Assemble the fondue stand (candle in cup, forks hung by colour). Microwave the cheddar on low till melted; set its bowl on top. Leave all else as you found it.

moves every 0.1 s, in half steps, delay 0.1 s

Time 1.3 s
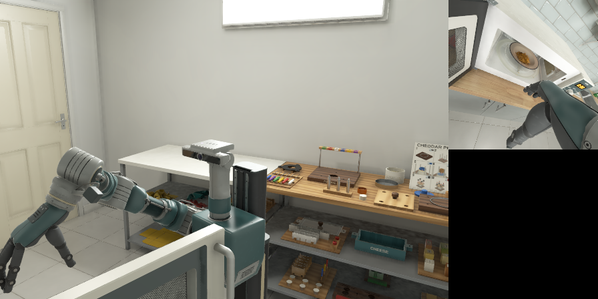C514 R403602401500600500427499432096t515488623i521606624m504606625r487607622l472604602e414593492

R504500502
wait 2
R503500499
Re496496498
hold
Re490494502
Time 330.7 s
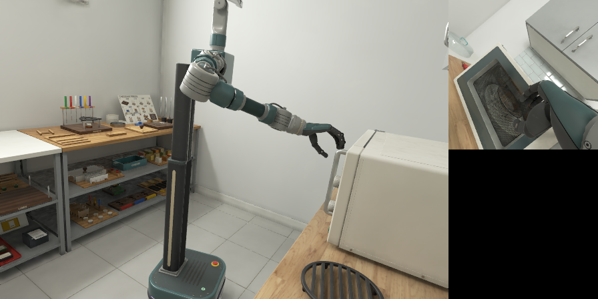C515 R604557493561577480579440510040t515519624i521574625m504575625r487575622l473577609e481509474

hold
hold
hold
hold
hold
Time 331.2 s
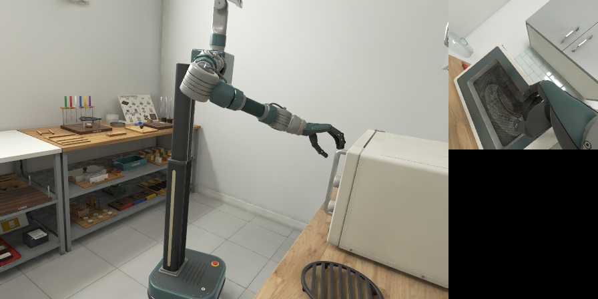C515 R604557493561577480579440510040t515519624i521574625m504575625r487575622l473577609e481509474

hold
hold
hold
hold
hold
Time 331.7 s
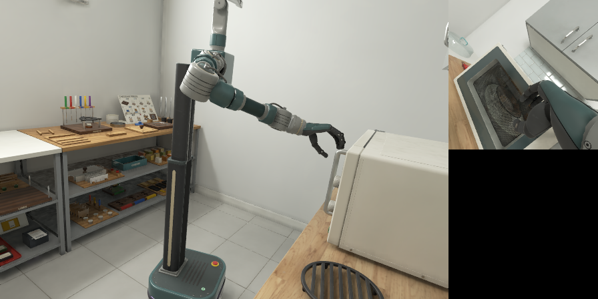C515 R604557493561577480579440510040t515519624i521574625m504575625r487575622l473577609e481509474

hold
hold
hold
hold
hold
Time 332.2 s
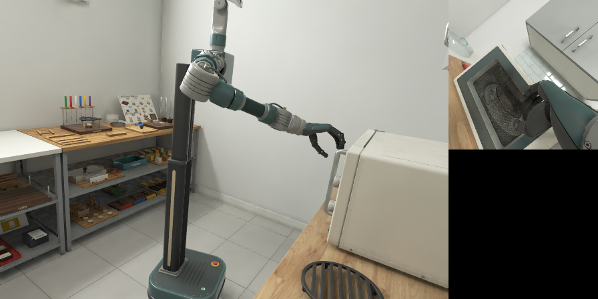C515 R604557493561577480579440510040t515519624i521574625m504575625r487575622l473577609e481509474

hold
hold
hold
hold
hold
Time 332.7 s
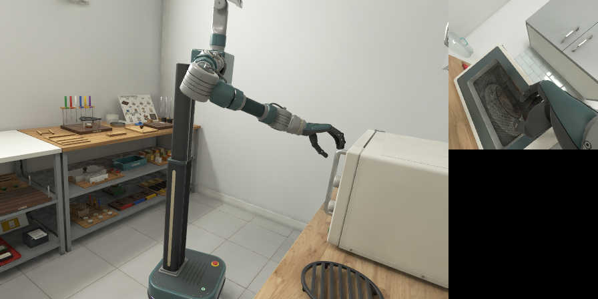C515 R604557493561577480579440510040t515519624i521574625m504575625r487575622l473577609e481509474

hold
hold
hold
hold
hold
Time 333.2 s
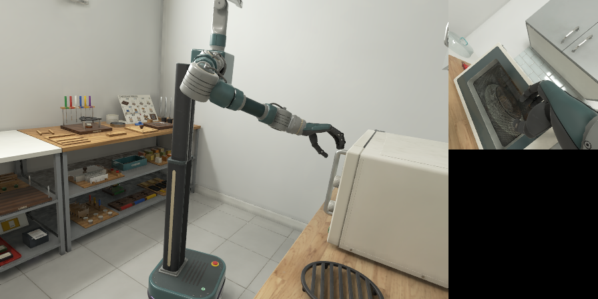C515 R604557493561577480579440510040t515519624i521574625m504575625r487575622l473577609e481509474

hold
hold
hold
hold
hold
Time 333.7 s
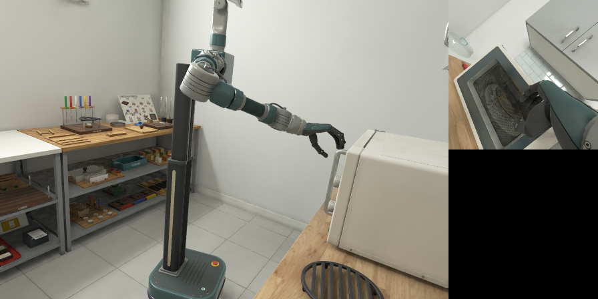C515 R604557493561577480579440510040t515519624i521574625m504575625r487575622l473577609e481509474

hold
hold
hold
hold
hold
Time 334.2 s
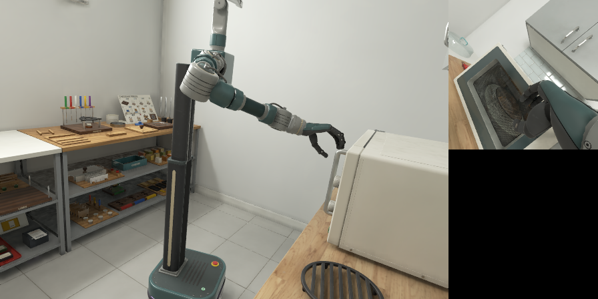C515 R604557493561577480579440510040t515519624i521574625m504575625r487575622l473577609e481509474

hold
hold
hold
hold
hold
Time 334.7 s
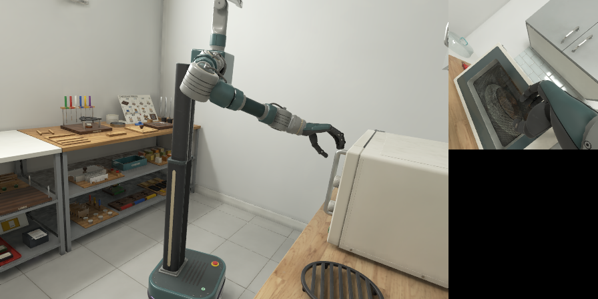C515 R604557493561577480579440510040t515519624i521574625m504575625r487575622l473577609e481509474

hold
hold
hold
hold
hold
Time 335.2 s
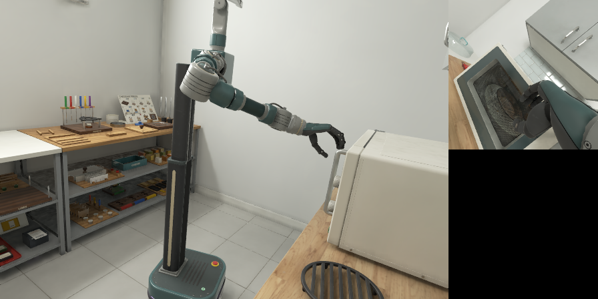C515 R604557493561577480579440510040t515519624i521574625m504575625r487575622l473577609e481509474

hold
hold
hold
hold
hold
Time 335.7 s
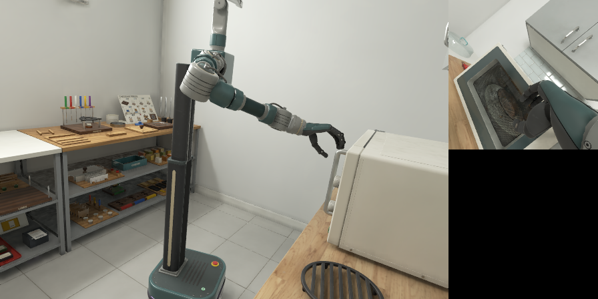C515 R604557493561577480579440510040t515519624i521574625m504575625r487575622l473577609e481509474

hold
hold
hold
hold
hold
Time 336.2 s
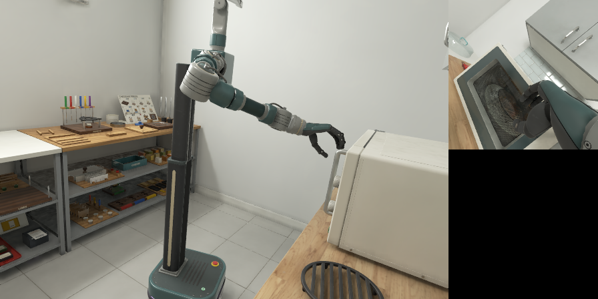C515 R604557493561577480579440510040t515519624i521574625m504575625r487575622l473577609e481509474

hold
hold
hold
hold
hold
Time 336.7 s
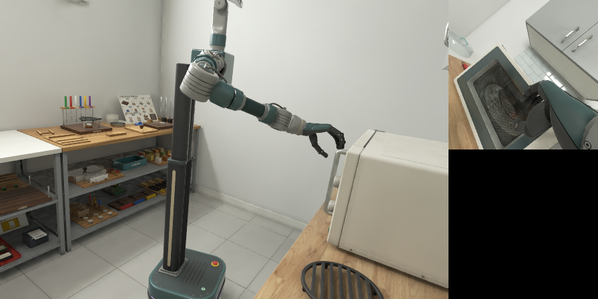C515 R604557493561577480579440510040t515519624i521574625m504575625r487575622l473577609e481509474

hold
hold
hold
hold
hold
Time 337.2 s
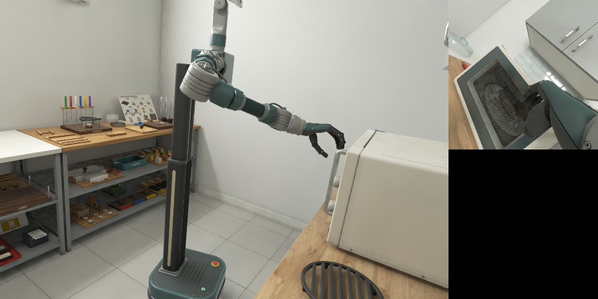C515 R604557493561577480579440510040t515519624i521574625m504575625r487575622l473577609e481509474

hold
hold
hold
hold
hold
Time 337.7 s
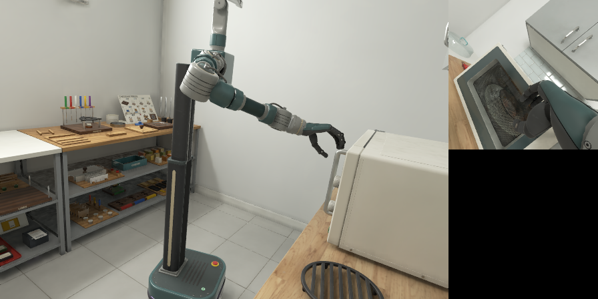C515 R604557493561577480579440510040t515519624i521574625m504575625r487575622l473577609e481509474

hold
hold
hold
hold
hold
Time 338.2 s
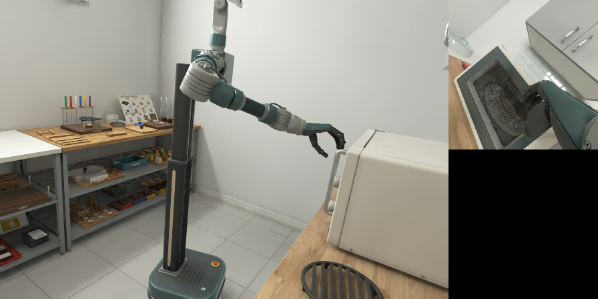C515 R604557493561577480579440510040t515519624i521574625m504575625r487575622l473577609e481509474

hold
hold
hold
hold
hold
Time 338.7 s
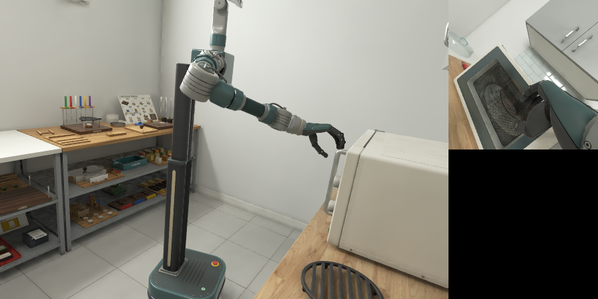C515 R604557493561577480579440510040t515519624i521574625m504575625r487575622l473577609e481509474

hold
hold
hold
hold
hold
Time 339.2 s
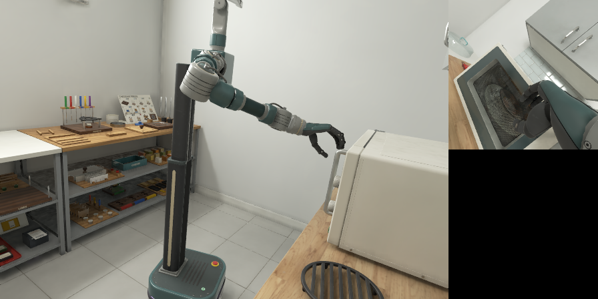C515 R604557493561577480579440510040t515519624i521574625m504575625r487575622l473577609e481509474

hold
hold
hold
hold
hold
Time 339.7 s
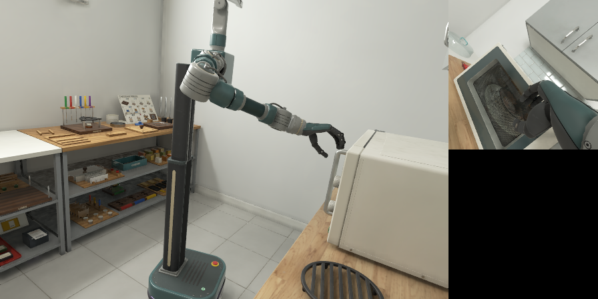C515 R604557493561577480579440510040t515519624i521574625m504575625r487575622l473577609e481509474

hold
hold
hold
hold
hold
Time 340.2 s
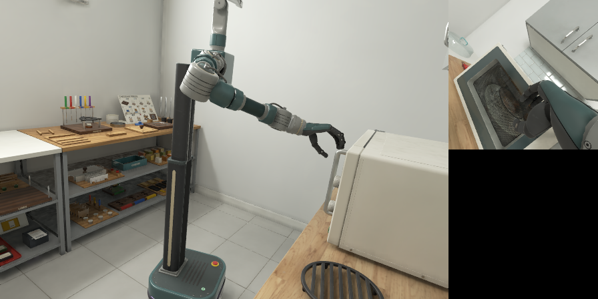C515 R604557493561577480579440510040t515519624i521574625m504575625r487575622l473577609e481509474

hold
hold
hold
hold
hold
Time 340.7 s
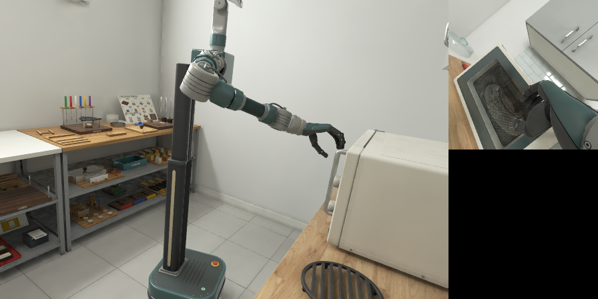C515 R604557493561577480579440510040t515519624i521574625m504575625r487575622l473577609e481509474

hold
hold
hold
hold
hold
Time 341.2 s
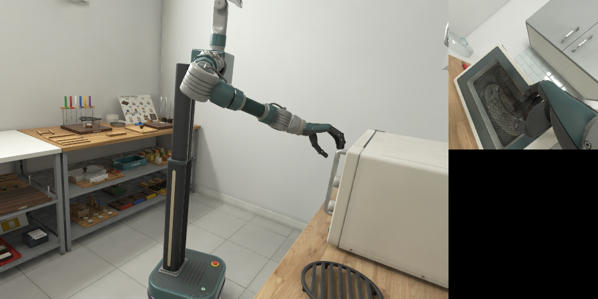C515 R604557493561577480579440510040t515519624i521574625m504575625r487575622l473577609e481509474

hold
hold
hold
hold
hold
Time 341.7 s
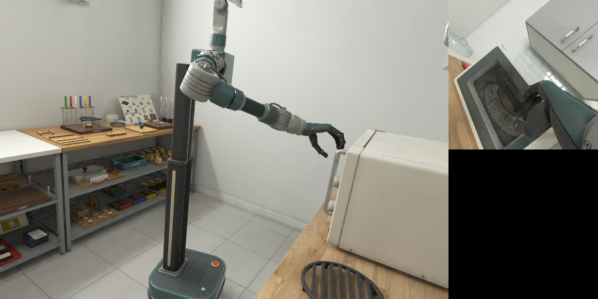C515 R604557493561577480579440510040t515519624i521574625m504575625r487575622l473577609e481509474

hold
hold
hold
hold
hold
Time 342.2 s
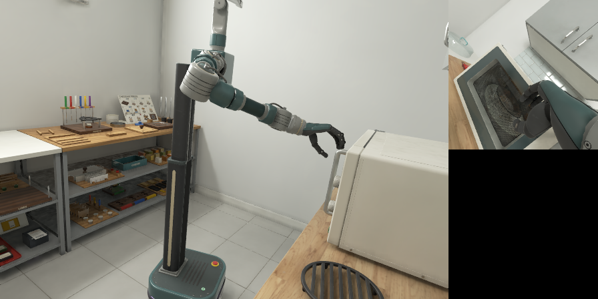C515 R604557493561577480579440510040t515519624i521574625m504575625r487575622l473577609e481509474

hold
hold
hold
hold
hold
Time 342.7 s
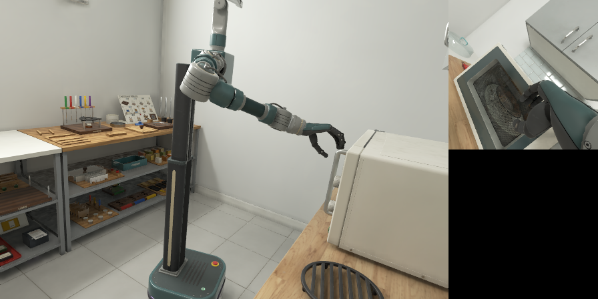C515 R604557493561577480579440510040t515519624i521574625m504575625r487575622l473577609e481509474

hold
hold
hold
hold
hold
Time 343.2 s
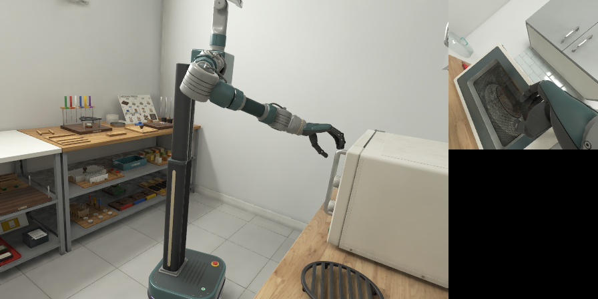C515 R604557493561577480579440510040t515519624i521574625m504575625r487575622l473577609e481509474

hold
hold
hold
hold
hold
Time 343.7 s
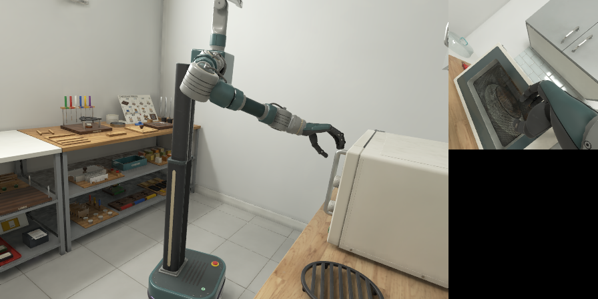C515 R604557493561577480579440510040t515519624i521574625m504575625r487575622l473577609e481509474

hold
hold
hold
hold
hold
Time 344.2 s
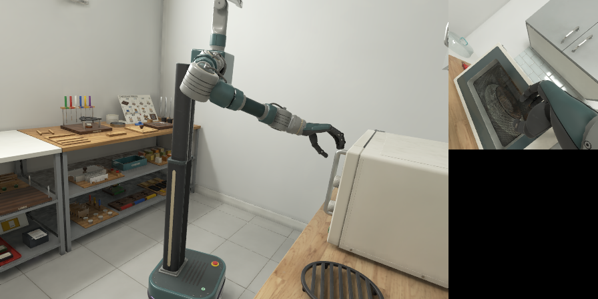C515 R604557493561577480579440510040t515519624i521574625m504575625r487575622l473577609e481509474

hold
hold
hold
hold
hold
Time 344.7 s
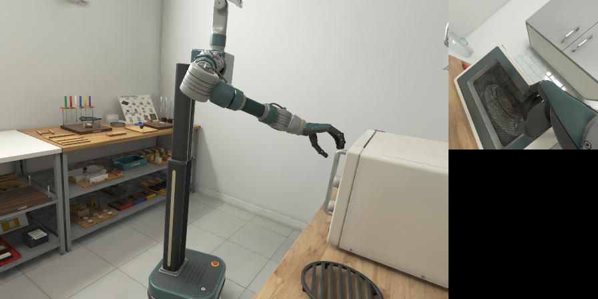C515 R604557493561577480579440510040t515519624i521574625m504575625r487575622l473577609e481509474

hold
hold
hold
hold
hold
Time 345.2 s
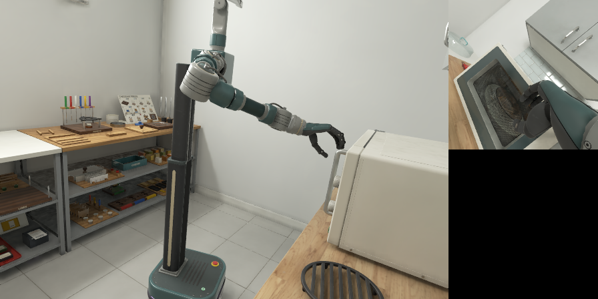C515 R604557493561577480579440510040t515519624i521574625m504575625r487575622l473577609e481509474

hold
hold
hold
hold
hold
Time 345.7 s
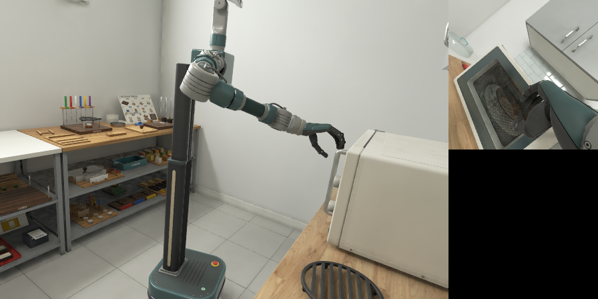C515 R604557493561577480579440510040t515519624i521574625m504575625r487575622l473577609e481509474

hold
hold
hold
hold
hold
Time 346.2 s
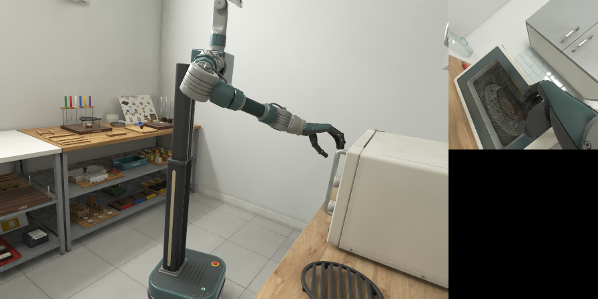C515 R604557493561577480579440510040t515519624i521574625m504575625r487575622l473577609e481509474

hold
hold
hold
hold
hold
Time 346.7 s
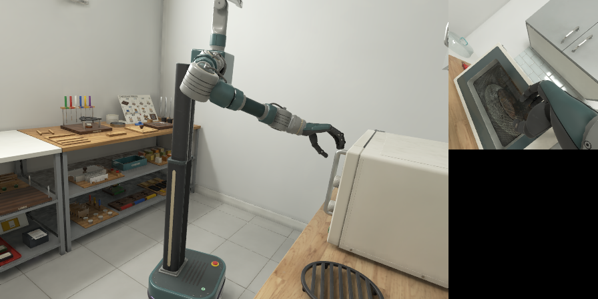C515 R604557493561577480579440510040t515519624i521574625m504575625r487575622l473577609e481509474

hold
hold
hold
hold
hold
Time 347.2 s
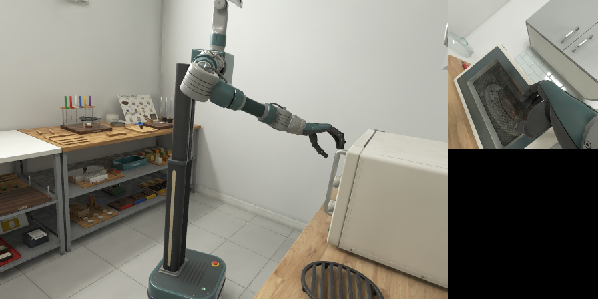C515 R604557493561577480579440510040t515519624i521574625m504575625r487575622l473577609e481509474

hold
hold
hold
hold
hold
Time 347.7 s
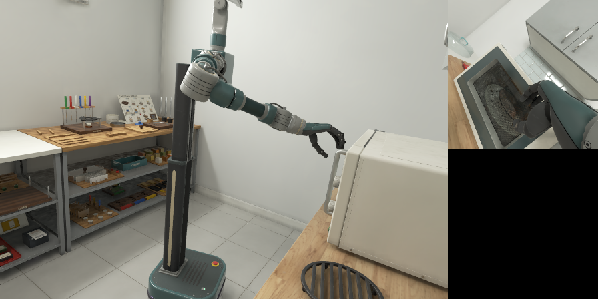C515 R604557493561577480579440510040t515519624i521574625m504575625r487575622l473577609e481509474

hold
hold
hold
hold
hold
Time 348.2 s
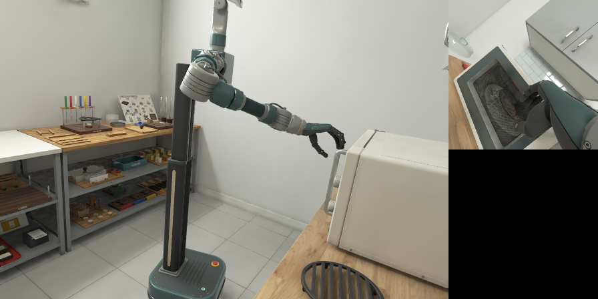C515 R604557493561577480579440510040t515519624i521574625m504575625r487575622l473577609e481509474

hold
hold
hold
hold
hold
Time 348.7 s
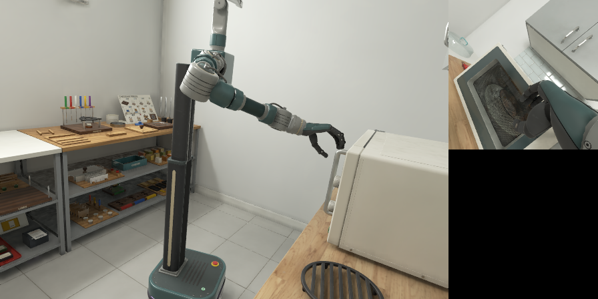C515 R604557493561577480579440510040t515519624i521574625m504575625r487575622l473577609e481509474

hold
hold
hold
hold
hold
